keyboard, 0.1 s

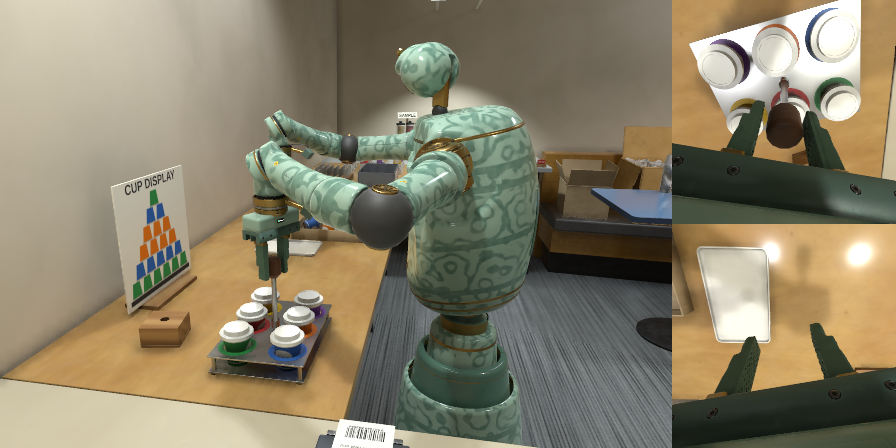R -163 321 1405, 0 100 0, 5 0 -100, 55. L -126 352 892, -1 100 0, -61 0 -79, 42. Base. Camera 518, 0 28 96, 100 1 0

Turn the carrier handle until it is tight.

L> d1 f1 q12
